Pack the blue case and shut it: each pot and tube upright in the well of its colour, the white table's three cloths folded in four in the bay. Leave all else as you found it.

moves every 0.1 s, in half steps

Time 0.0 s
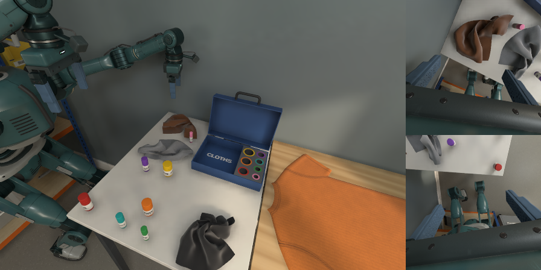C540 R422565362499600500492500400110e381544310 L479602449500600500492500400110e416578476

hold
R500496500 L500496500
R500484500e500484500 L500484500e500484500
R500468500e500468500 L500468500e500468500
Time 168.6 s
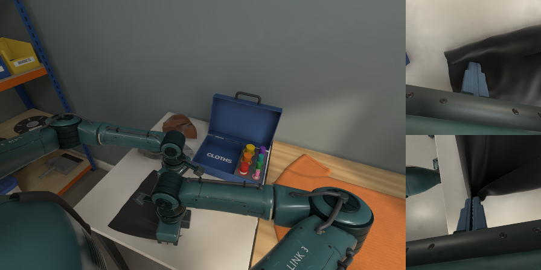C540 R491641311500600500511500599002e562574291 L486649354500600500442500419000e412588357

L499494498
L500494500
hold
hold
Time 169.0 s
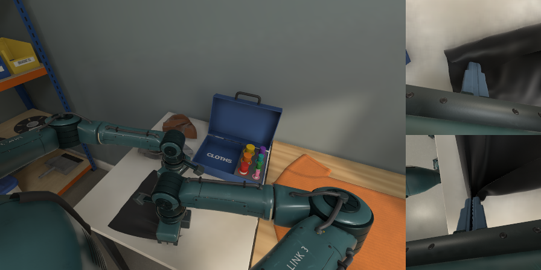C540 R491641311500600500511500599002e562574291 L486648354500600500442500419000e412587357

L500500500500500500528
hold
hold
hold
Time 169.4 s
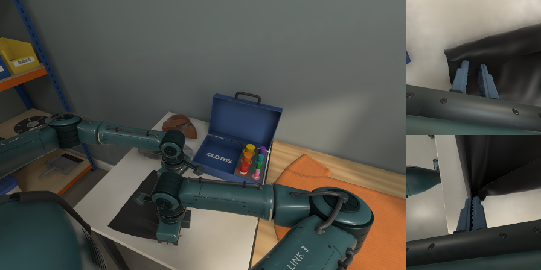C540 R491641311500600500511500599002e562574291 L486648354500600500442500419024e412587357

hold
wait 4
L500502500
hold
L500504500
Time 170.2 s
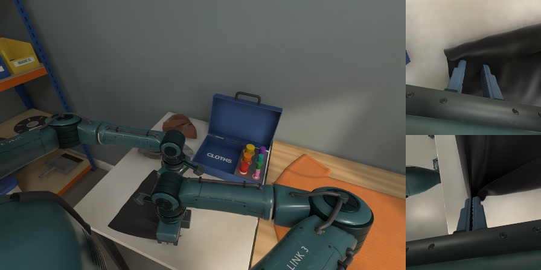C540 R491641311500600500511500599002e562574291 L486648354500600500442500419028e412587357

hold
L500504500
hold
L500504500
hold
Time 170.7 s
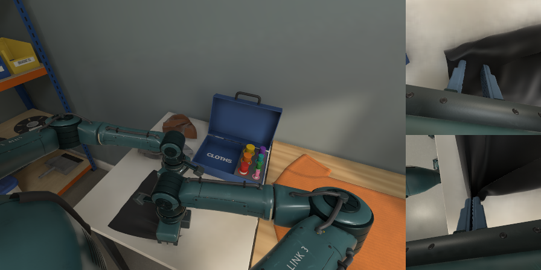C540 R491641311500600500511500599002e562574291 L486649354500600500442500419028e412588357

hold
L500502500
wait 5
L500502500500500500495
hold
L500502500500500500495
hold
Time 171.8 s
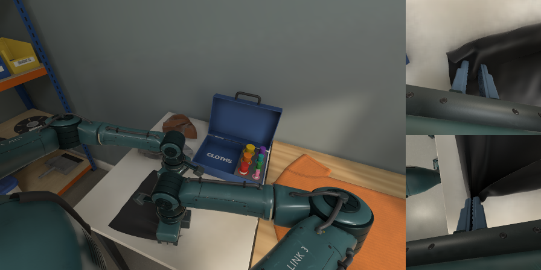C540 R491641311500600500511500599002e562574291 L486649354500600500442500419019e412588357

L500504500500500500495
hold
L500502500500500500496
hold
